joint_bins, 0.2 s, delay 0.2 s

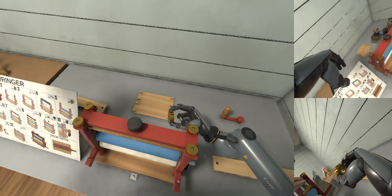R joints -23 40 -7 125 134 -35 -13, 408 -99 156, -2 100 2, 99 2 17, 34, tips 16 21 123, 26 71 125, 6 72 125, -14 43 56. L joints 87 137 -55 129 140 -72 -14, 375 351 448, 1 -1 -100, -82 57 -2, 37, tips 17 -20 124, 26 -74 125, 6 -74 125, -13 -40 67. Torso joints 621. Base. Head 0 50. Camera 126 1 611, 64 0 -77, 0 -100 0

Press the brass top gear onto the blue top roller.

128 128 128 128 128 128 128 50 128 128 128 128 128 128 128 128 128 128 128 128 128 128 128 128 128 128 128 99 128 128 128 128 128 128 128 128 128 128 128 128 128 128 128 109 128 128
